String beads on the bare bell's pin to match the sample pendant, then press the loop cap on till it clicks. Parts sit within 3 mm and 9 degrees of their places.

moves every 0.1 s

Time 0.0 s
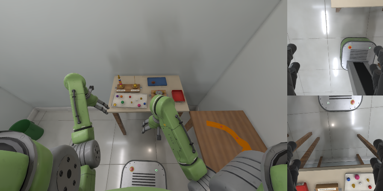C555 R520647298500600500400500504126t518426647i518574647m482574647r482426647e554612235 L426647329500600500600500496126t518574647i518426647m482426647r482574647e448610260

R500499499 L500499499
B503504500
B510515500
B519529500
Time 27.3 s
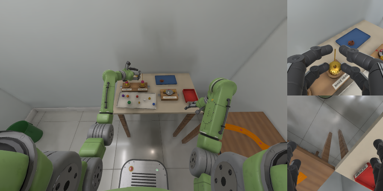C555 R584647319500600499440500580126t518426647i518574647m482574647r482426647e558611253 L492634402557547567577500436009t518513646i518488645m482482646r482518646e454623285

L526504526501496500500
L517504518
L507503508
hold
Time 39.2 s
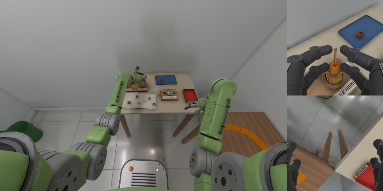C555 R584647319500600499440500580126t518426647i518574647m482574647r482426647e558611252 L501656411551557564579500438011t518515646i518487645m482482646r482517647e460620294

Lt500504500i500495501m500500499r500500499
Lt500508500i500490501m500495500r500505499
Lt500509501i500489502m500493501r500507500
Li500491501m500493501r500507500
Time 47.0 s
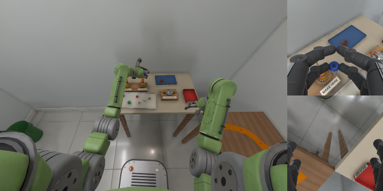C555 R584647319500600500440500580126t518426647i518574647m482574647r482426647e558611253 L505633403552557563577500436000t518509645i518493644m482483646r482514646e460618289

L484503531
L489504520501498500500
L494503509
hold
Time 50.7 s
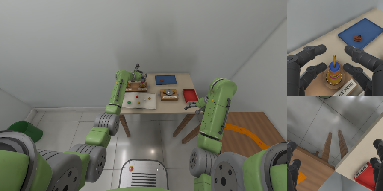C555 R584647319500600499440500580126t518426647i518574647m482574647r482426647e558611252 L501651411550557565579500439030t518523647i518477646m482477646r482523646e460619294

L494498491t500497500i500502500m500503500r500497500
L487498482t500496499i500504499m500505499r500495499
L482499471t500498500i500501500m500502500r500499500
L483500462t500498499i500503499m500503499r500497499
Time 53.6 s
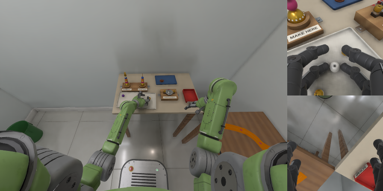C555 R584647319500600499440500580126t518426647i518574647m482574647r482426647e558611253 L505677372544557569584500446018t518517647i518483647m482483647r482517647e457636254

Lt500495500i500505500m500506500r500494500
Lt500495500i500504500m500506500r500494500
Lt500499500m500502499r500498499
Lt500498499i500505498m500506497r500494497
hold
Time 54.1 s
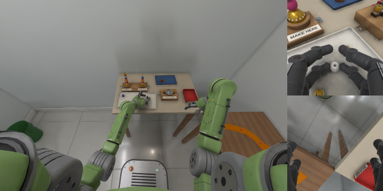C555 R584647319500600499440500580126t518426647i518574647m482574647r482426647e558611253 L505677372544557569584500446008t518513646i518489646m482485647r482515647e457636254

hold
hold
hold
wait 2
L500489499
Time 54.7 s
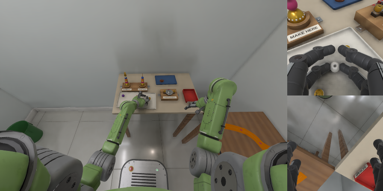C555 R584647319500600499440500580126t518426647i518574647m482574647r482426647e558611253 L505677372544557569584500446003t518512646i518492645m482485646r482515647e457636254

L500476500
L499463504
L498454509500499500500
L498451517500498500500
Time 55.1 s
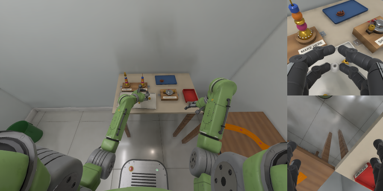C555 R584647319500600499440500580126t518426647i518574647m482574647r482426647e558611253 L505660375544557570585500447003t518512646i518492645m482485646r482515647e457633256

L497452524500497500500
L497454529500497500500
L496456532500497500500
L496460535500497500500
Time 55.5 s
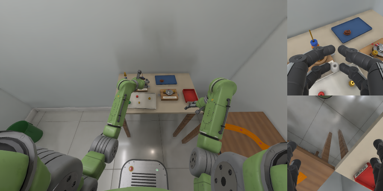C555 R584647319500600499440500580126t518426647i518574647m482574647r482426647e558611253 L503641388541557571587500450003t518512646i518492645m482485646r482515647e460626269

L495467538500497501500
L494480543
Re500499501 L494494544500498500500e504486540
L495502535
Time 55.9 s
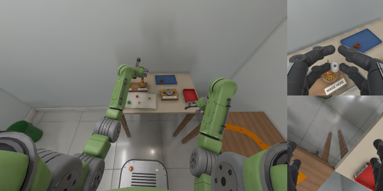C555 R584646319499600500440500580126t518426647i518574647m482574647r482426647e558610252 L501633407538558572588500453003t518512646i518492645m482485646r482515647e462617286

L496503523
L498502511
hold
hold
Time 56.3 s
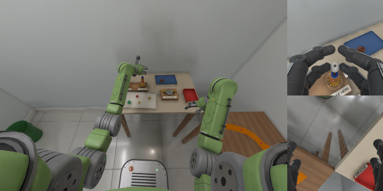C555 R584646319499600499440500580126t518426647i518574647m482574647r482426647e558610252 L501634411538557573588500453003t518512646i518492645m482485646r482515647e463615292

L500499498
hold
hold
hold
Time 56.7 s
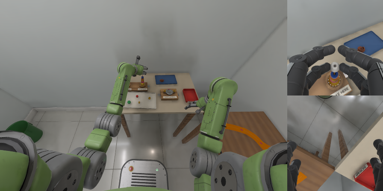C555 R584646319499600499440500580126t518426647i518574647m482574647r482426647e558610252 L501634411538557573589500453003t518512646i518492645m482485646r482515647e463615291

hold
hold
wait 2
L500501500
L499504500
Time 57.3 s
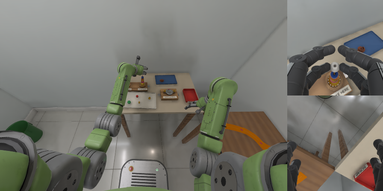C555 R584646319500600499440500580126t518426647i518574647m482574647r482426647e558610252 L501635412538557573589500453003t518512646i518492645m482485646r482515647e463615292

L499507499
L499514498
L500521499
L500523499
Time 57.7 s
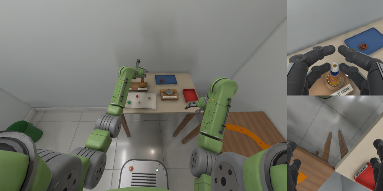C555 R584646319500600499440500580126t518426647i518574647m482574647r482426647e558610252 L501642412538557573588500453003t518512646i518492645m482485646r482515647e462617291

L499520499
L499512499
hold
hold
hold
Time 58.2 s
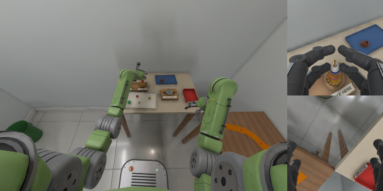C555 R584646319500600499440500580126t518426647i518574647m482574647r482426647e558610252 L501646412538557573588500453003t518512646i518492645m482485646r482515647e462619290

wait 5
Lt500502500i500498501m500503499r500497499
Lt500506501i500492502m500498500r500502500
Lt500510501i500487502m500494500r500506500
Lt500509501i500487501m500493500r500507500
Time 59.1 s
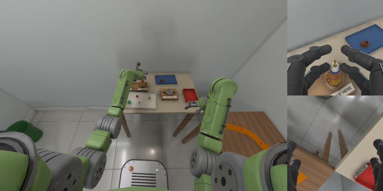C555 R584646319500600499440500580126t518426647i518574647m482574647r482426647e558610252 L501646412538557573589500453019t518519647i518484646m482482646r482518647e462619290

Lm500494500r500506500
hold
hold
hold
hold
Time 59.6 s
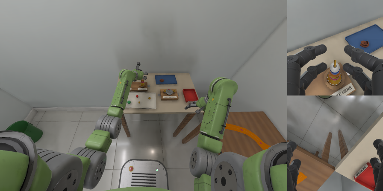C555 R584646319500600499440500580126t518426647i518574647m482574647r482426647e558610252 L501646412538557573589500453029t518523647i518478646m482478647r482523647e462619290

L495499490e497498492
L490498479e494504481
L488498467e492513471
L491502459
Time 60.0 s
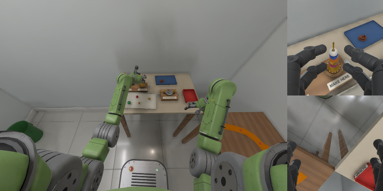C555 R584648319499600499440500580126t518426647i518574647m482574647r482426647e558612252 L497648401538557573589500454029t518523647i518478646m482477647r482523647e460623282

L506510458
L523519461
L533523464
L534524466
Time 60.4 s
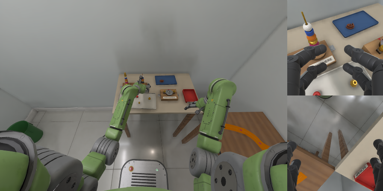C555 R584647319500600499440500580126t518426647i518574647m482574647r482426647e558611253 L507656385538557573589501454029t518523647i518478646m482477647r482523647e460629268

L530526471
L524527476
L513524485
L505519493
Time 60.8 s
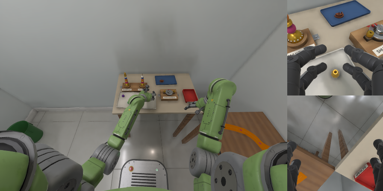C555 R584647319500600499440500580126t518426647i518574647m482574647r482426647e558612253 L515667377538557573589501454029t518523647i518478646m482477647r482523647e461632261

L501511498
L500503499
hold
hold
L499505499
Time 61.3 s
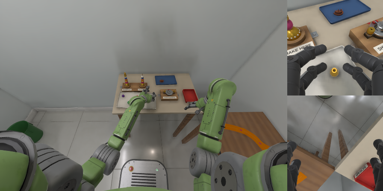C555 R584648319499600499440500580126t518426647i518574647m482574647r482426647e558611252 L516669377538557573589500453029t518523647i518478646m482477647r482523647e461633260

L499511499
L499515499
L499514500
L499512499
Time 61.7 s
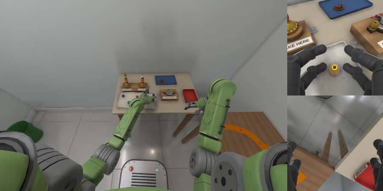C555 R584648319500600499440500580126t518426647i518574647m482574647r482426647e558612253 L515675377538557573588500453029t518523647i518478646m482477647r482523647e461634260

L499508499
L499504499
hold
hold
L500500499t500496500i500502500m500503500r500497500
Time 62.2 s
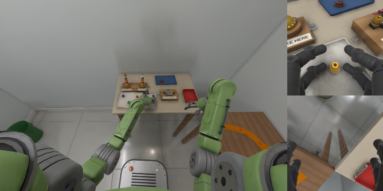C555 R584648319500600499440500580126t518426647i518574647m482574647r482426647e558612253 L515677377538557573588500453029t518523647i518478646m482477647r482523647e461634260

L501501499t500491500i500508500m500508500r500491500
Lt500489500i500512500m500512500r500488500
Lt500497499i500504499m500505499r500495499
L499500499t500497498i500505498m500505498r500495498
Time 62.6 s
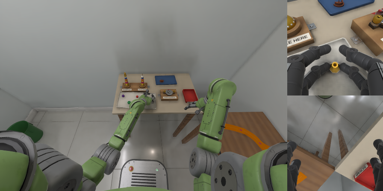C555 R584648319499600499440500580126t518426647i518574647m482574647r482426647e558612253 L516678377538557573589500453011t518513647i518486646m482484647r482516647e461634260

hold
Lr500495498
Lt500499500i500501500
hold
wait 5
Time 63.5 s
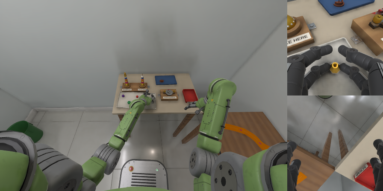C555 R584648319499600499440500580126t518426647i518574647m482574647r482426647e558612253 L515678377538557573589500453008t518512645i518488645m482484646r482516646e461634261

L499489499
L499476500
L498462504
L497454508
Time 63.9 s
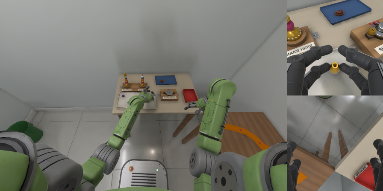C555 R584647319499600499440500580126t518426647i518574647m482574647r482426647e558612253 L515666378538557573589500453008t518512645i518488645m482484646r482516646e461633261

L494451514
L490452521
L489453525
L488455527
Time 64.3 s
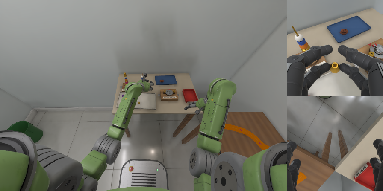C555 R584648319499600499440500580126t518426647i518574647m482574647r482426647e558612253 L511646387538557573588500453008t518512645i518488645m482484646r482516646e462627269

L486460531
L483466535
L482481539
L482494540
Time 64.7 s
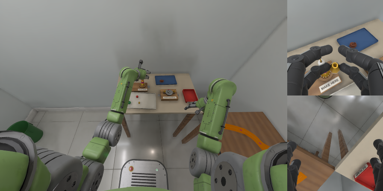C555 R584647319500600500440500580126t518426647i518574647m482574647r482426647e558612252 L504635403538558572588500453008t518512645i518488645m482484646r482516646e463619283

L485501532
L489503520
L494502509
hold
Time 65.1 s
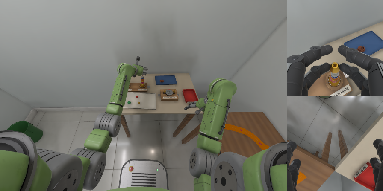C555 R584647319500600499440500580126t518426647i518574647m482574647r482426647e558611252 L500636411538557572588500453008t518512645i518488645m482484646r482516646e463615291

hold
hold
L500500499
hold
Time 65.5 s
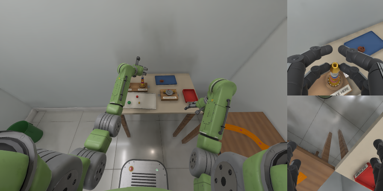C555 R584647319500600499440500580126t518426647i518574647m482574647r482426647e558611252 L500636411538557573588500453008t518512645i518488645m482484646r482516646e462615291

L500500499
L500500499
hold
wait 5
L500500499
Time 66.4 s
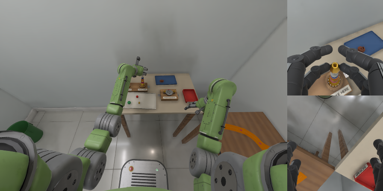C555 R584647319500600499440500580126t518426647i518574647m482574647r482426647e558611252 L501636411538557573589500453008t518512645i518488645m482484646r482516646e463615291

L500501499
L500503499
L499505499
L499510499
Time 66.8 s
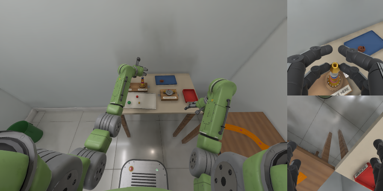C555 R584647319500600499440500580126t518426647i518574647m482574647r482426647e558611252 L501638412538557573589500453008t518512645i518488645m482484646r482516646e463615291

L499514499
L499514499
L499512499
L500507499
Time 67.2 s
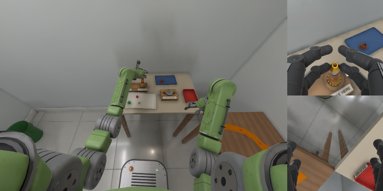C555 R584647319500600499440500580126t518426647i518574647m482574647r482426647e558611252 L501644412538557573589500453008t518512645i518488645m482484646r482516646e462617291

hold
hold
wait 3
L499498499
hold
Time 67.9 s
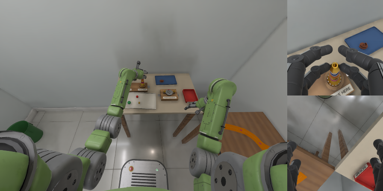C555 R584647319500600499440500580126t518426647i518574647m482574647r482426647e558611252 L501644412538557573588500453008t518512645i518488645m482484646r482516646e462617290

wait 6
Lt500503500i500497500m500501499r500499499
Lt500508501i500492501m500496500r500504500
Lt500511501i500489501m500493500r500507500
Lm500493500r500507500
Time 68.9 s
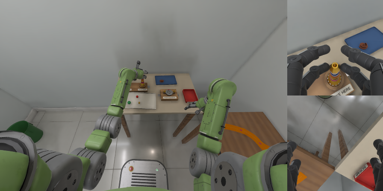C555 R584647319500600499440500580126t518426647i518574647m482574647r482426647e558611252 L501644412538557573589500453021t518519646i518482646m482481646r482519646e462617290

Li500495501m500495501
hold
hold
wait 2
L495498491t500497500i500503500m500504499r500497500
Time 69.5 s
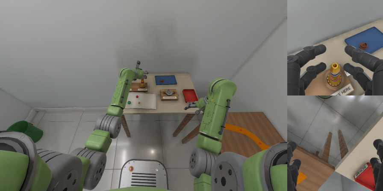C555 R584647319500600499440500580126t518426647i518574647m482574647r482426647e558611252 L501644412538557573589500453030t518523646i518477647m482476647r482524646e462617290

L491497482t500496500i500505500m500506499r500496500
L486498472t500496500m500505500
L484499465500501500500t500500501i500501500m500501500r500499500
L487507459500503500500t500496499i500506498m500505499r500494499
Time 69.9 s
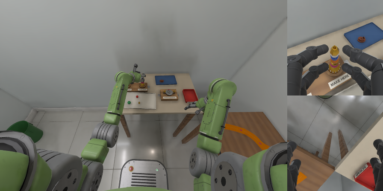C555 R584647319499600499440500580126t518426647i518574647m482574647r482426647e558611252 L495644401538557573588501453023t518520646i518481647m482481647r482520646e459622280

L493516456500506500500t500498500i500501500m500501500r500499500
L497523456500509500500t500497499i500503499m500504499r500498499
L499524457500510500500t500495499i500507498m500508498r500494498
L500525457500511499500t500501501i500499501m500499501r500500501
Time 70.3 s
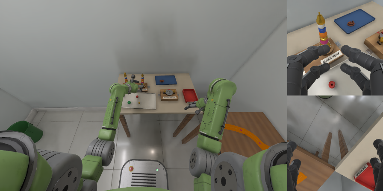C555 R584647319499600499440500580126t518426647i518574647m482574647r482426647e558611253 L494652382546557568583501444016t518517646i518484646m482485646r482517645e456628264

L500526458500511499500m500497501
L500528465500509500500t500503501
L500528473499507500500
L500523485499504500500i500499500
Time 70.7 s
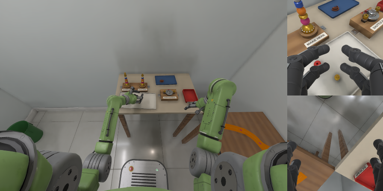C555 R584647319500600499440500580126t518426647i518574647m482574647r482426647e558611253 L494664367555557561574501433019t518518647i518483647m482482647r482518647e454632252

L500518494500502500500
L500509499
hold
L499500499
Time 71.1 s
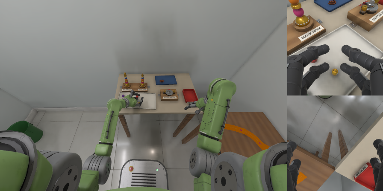C555 R584648319500600499440500580126t518426647i518574647m482574647r482426647e558612253 L494669366556557560573501432020t518518647i518482647m482482647r482518647e454633251

hold
L500500499
L500505499
L500511499
L500515499
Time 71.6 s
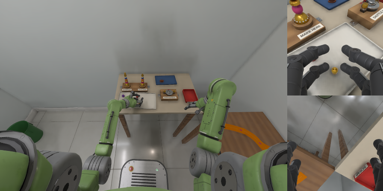C555 R584647319500600499440500580126t518426647i518574647m482574647r482426647e558612253 L494671366556557560573501432020t518518647i518482647m482482647r482518647e454634251

L500516499
L499512499
L499509499
hold
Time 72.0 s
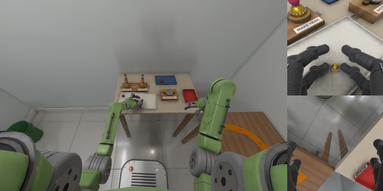C555 R584647319500600499440500580126t518426647i518574647m482574647r482426647e558612253 L494677366556557560573501432020t518518647i518482647m482482647r482518647e454635251

L500501499
hold
hold
L500501499t500495500i500505500m500505500r500495500
hold
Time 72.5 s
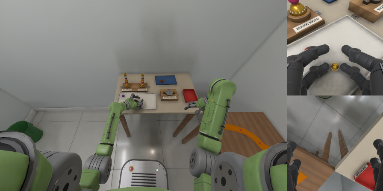C555 R584647319500600499440500580126t518426647i518574647m482574647r482426647e558612253 L494678366556557560573501432019t518517647i518483647m482482647r482517647e454635251

Lt500495500i500505500m500505500r500494500
Lt500495500i500506500m500505500r500494500
Lt500495500i500505500m500505500r500494500
Lt500495500i500506500m500501500r500499499
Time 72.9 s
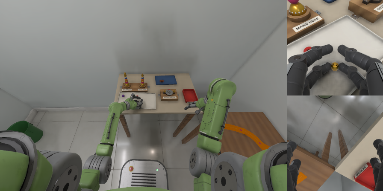C555 R584647319500600499440500580126t518426647i518574647m482574647r482426647e558612253 L494678366556557560573500432005t518510647i518489647m482487647r482514648e454635251

Lt500495500i500506500m500500499
Lt500499499i500502499m500504498r500495498
Lt500497498i500504497m500509497r500490497
Lt500498498i500504497
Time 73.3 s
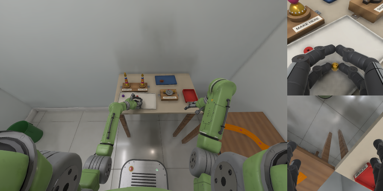C555 R584648319500600499440500580126t518426647i518574647m482574647r482426647e558612253 L494678366556557560573500432000t518507646i518493646m482487647r482514647e454635251

hold
Li500503499
hold
hold
L500491499
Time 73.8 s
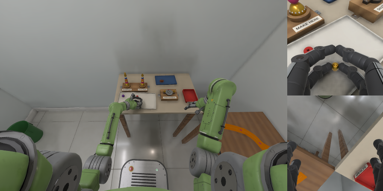C555 R584648319500600499440500580126t518426647i518574647m482574647r482426647e558612253 L494678366556557560573500432000t518507646i518493646m482488647r482513647e454635251

L500480500
L500466504500499500500e500496503
L501458508500498500500e501495508
L503456516500497500500
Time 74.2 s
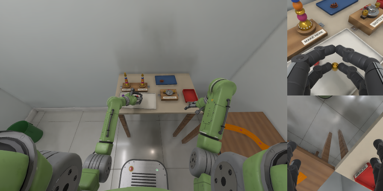C555 R584647319500600499440500580126t518426647i518574647m482574647r482426647e558611253 L495663368554558561575500434000t518507646i518493646m482487647r482513647e454633252

L504457524500496500500
L504460530500496500500
L505462532500495500500
L505463533500495500500
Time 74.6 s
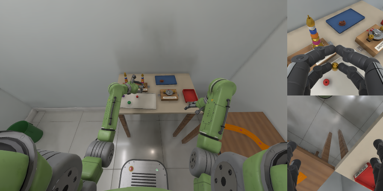C555 R584648319500600499440500580126t518426647i518574647m482574647r482426647e558612252 L497646382550558565579500439000t518507646i518493646m482487647r482513647e456628264

L505464533501495500500
L505469537501495500500
L506478541500495500500
L506490542500496500500
